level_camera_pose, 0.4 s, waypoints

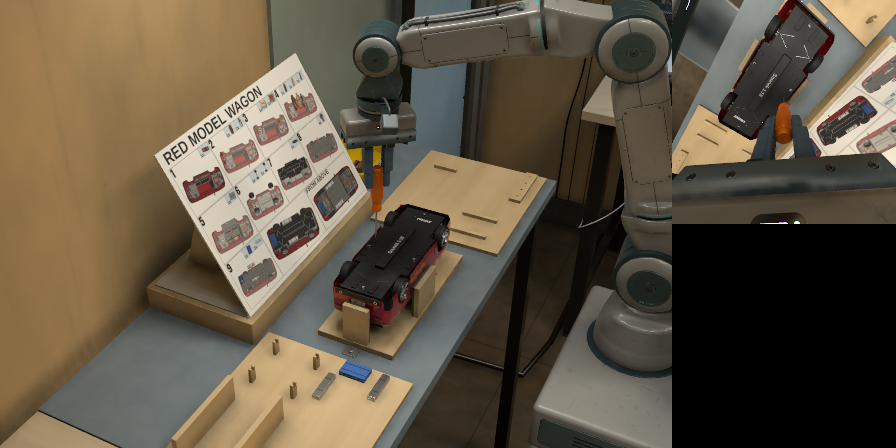R 54 755 1225, -1 100 0, -97 -1 -23, 17. Camera 983, -1 57 82, 100 2 0
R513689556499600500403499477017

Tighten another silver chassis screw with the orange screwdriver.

R510689553499600501439500421000
